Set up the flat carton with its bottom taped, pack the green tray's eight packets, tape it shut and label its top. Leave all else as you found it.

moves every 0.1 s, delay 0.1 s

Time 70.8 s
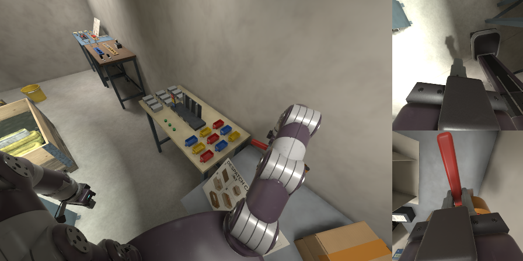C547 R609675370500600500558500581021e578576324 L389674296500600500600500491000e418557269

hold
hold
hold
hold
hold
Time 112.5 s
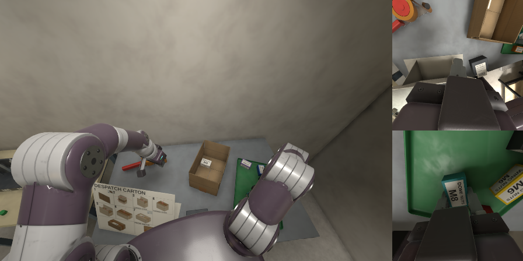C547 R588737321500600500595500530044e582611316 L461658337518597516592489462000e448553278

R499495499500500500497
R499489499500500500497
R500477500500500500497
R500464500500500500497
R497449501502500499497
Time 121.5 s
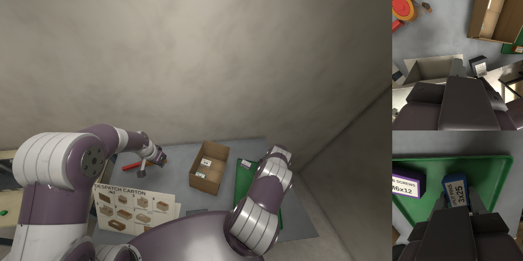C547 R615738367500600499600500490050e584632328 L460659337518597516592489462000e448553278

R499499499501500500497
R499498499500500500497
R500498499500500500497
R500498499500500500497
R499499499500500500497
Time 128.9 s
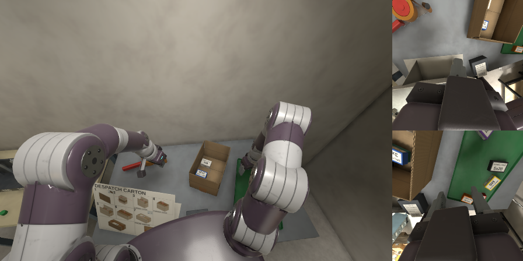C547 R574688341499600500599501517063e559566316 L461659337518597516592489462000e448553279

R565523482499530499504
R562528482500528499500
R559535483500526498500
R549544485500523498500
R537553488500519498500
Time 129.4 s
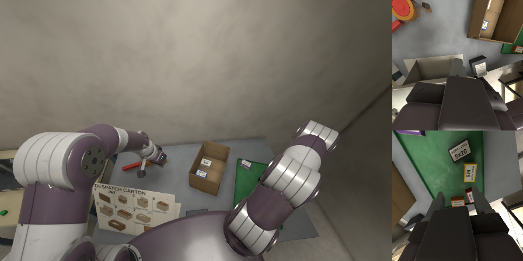C547 R607704333499600500594501465067e583581313 L461659337518597516592489462000e448553279

R522541492500512498500
R509518496
hold
hold
R499499499
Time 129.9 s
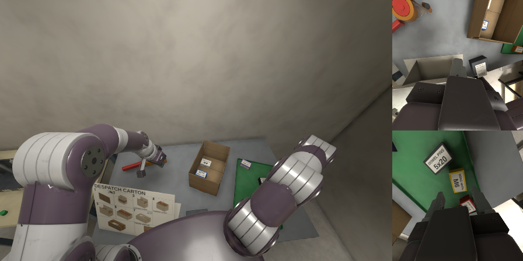C547 R615718330500600500588500452067e592597312 L460659337518597516592489462000e447553279

hold
R500505498
R499519494500499500500
R498532491500498500500
R498537493
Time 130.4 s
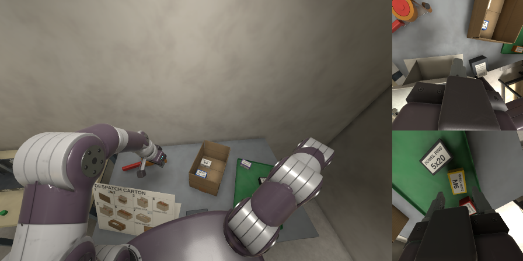C547 R615723329500600500588500453067e593600313 L460659337518597516592489462000e448553279

R499534497
R499524499
R499514499500500500497
R499506499
R499501499501500499497
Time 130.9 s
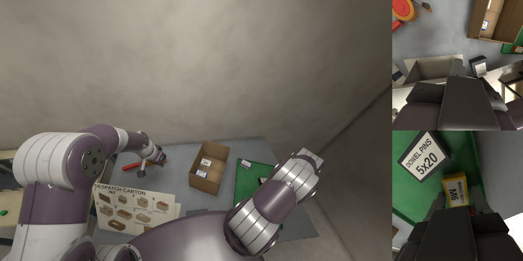C547 R614738328500600499589500454064e595614313 L460659337518597516592489462000e447553279

hold
R499498499500500500497
hold
R500499499500500500497
hold
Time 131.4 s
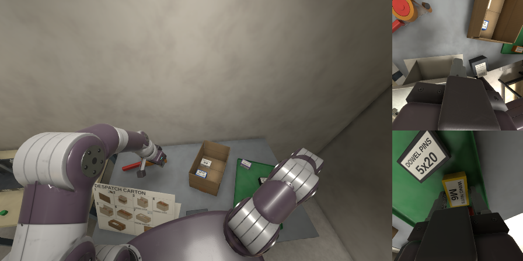C547 R614738328500600500589500454055e595615313 L460659337518597516592489462000e448553279

R499499499500500500497
hold
R499499499500500500497
hold
R500499499500500500497
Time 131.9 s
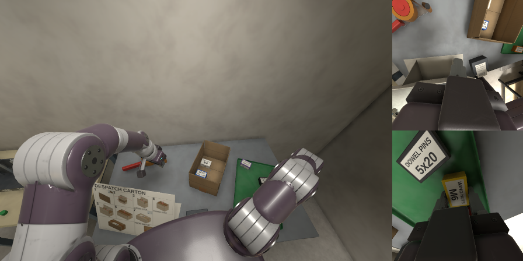C547 R614738328500600500589500454049e595615313 L460659337518597516592489462000e448553279

hold
R499498499500500500497
hold
R500499500501500500497
hold
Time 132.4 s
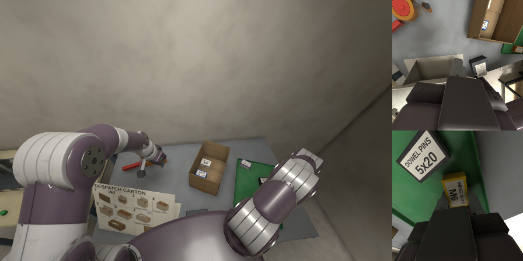C547 R614738328500600499589500454044e595615313 L460659337518597516592489462000e447553279

R500498499500500500497
R499498499500500500497
R499497499500500499497
R499492499500500499497
R499483499500500500497
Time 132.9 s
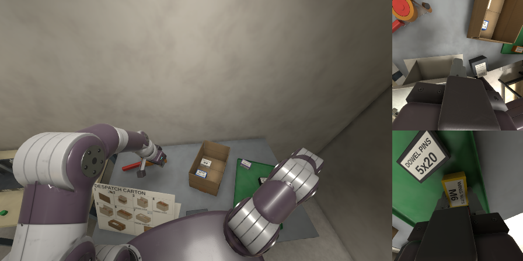C547 R614737327500600499589500454044e594615313 L460659337518597516592489462000e447553279

R500469499501500500497
R497455501501497500497
R487441508500490500497
R474435515499483500497
R461439522499478501497
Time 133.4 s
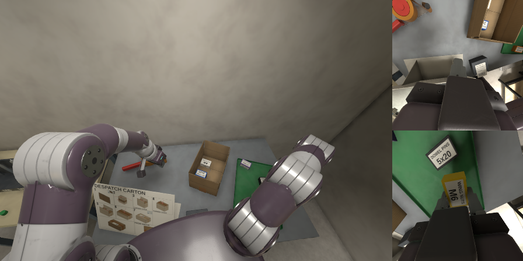C547 R610715330501600500593499463044e591597313 L460659337518597516592489462000e447553279

R452446527500473501497
R447453531500470501497
R443458533500469501497
R441462534500468501497
R439466534500468501497
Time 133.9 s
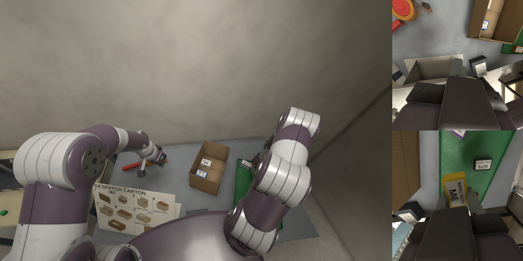C547 R584689346501600500599499514044e569572317 L461659337518597516592489462000e448553279

R437469536500467501497
R436473537500467501497
R435478538500468501497
R433484538500469502500
R433491538501470502497
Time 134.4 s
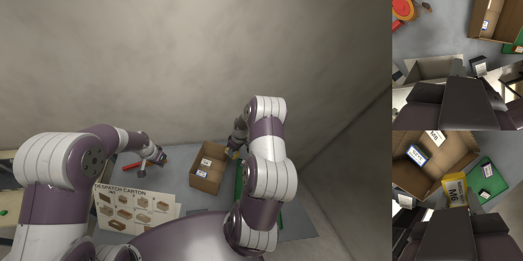C547 R551675367501600499574500567044e546565322 L461659337518597516592489462000e448553279

R436503536501472501497
R445525531501476501500
R458537523501481501497
R478525512501490501500
R493507503501497501497
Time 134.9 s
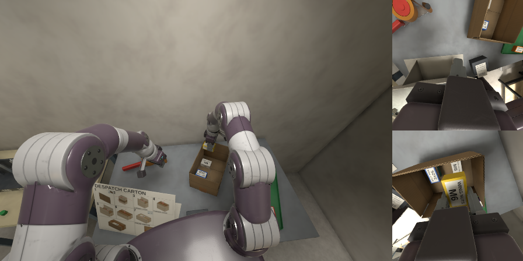C547 R524685383501600499539501592044e530578333 L461659337518597516592489462000e449553278

R499499499501499501497
R500498497501500500497
R500498499501500500497
R499499500500500500497
R499499500500500500497
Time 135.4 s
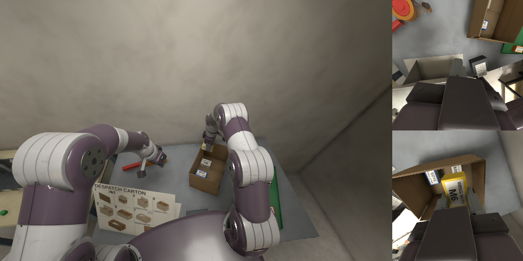C547 R523686384500600500538500593044e529580334 L461659337518597516592489462000e448553278

R500505499500500500497
R501524497500500500497
R502543497
R501554499
R500557499
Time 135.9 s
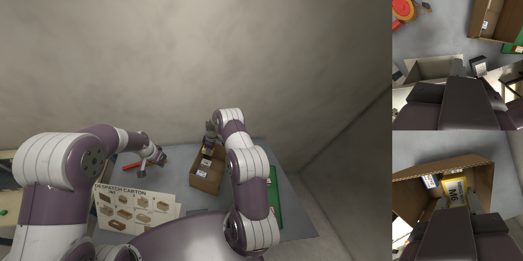C547 R524699383501600499538501593044e529587337 L461659337518597516592489462000e448553278

R500558499
R500553499
R500539498
R500523498
R500511499
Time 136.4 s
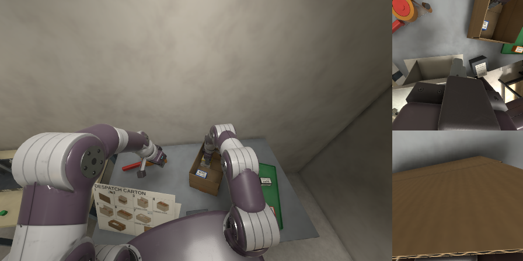C547 R524726383500600499538500593044e528611342 L461659337518597516592489462000e448553278

R499504499501500500515
R499500499
hold
hold
R500495499
R500482499
